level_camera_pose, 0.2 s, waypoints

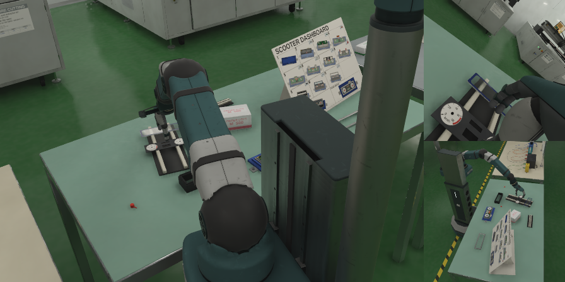R -216 799 1270, 1 100 1, -28 -1 96, 56, tips 15 11 125, 24 82 125, 7 82 125. Base. Camera 871, -4 56 83, 100 7 0
R446700568501600501472499596056t500500500i500500500m500500500 B500500500

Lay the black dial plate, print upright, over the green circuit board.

R446703568500600502472498596055
